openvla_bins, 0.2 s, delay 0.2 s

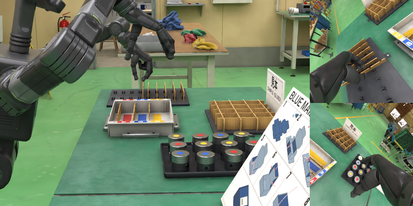R -18 -134 1333, 1 97 26, 98 -6 17, 96, tips 15 -12 123, 21 106 124, 4 106 125, -13 107 122, -28 104 102. L -61 -106 1947, -11 96 24, -99 -11 -5, 13, tips 15 -32 125, 24 -61 126, 6 -60 125, -10 -40 66, -21 -39 60. Base. Camera 486, -2 -97 -26

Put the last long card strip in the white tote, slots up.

128 128 128 128 128 128 255 128 128 128 128 128 128 128 128 128 128 128 128 128 128 128 128 129 128 128 128 129 35 128 128 128 128 128 128 128 128 128 128 128 128 128 128 128 128 128 128
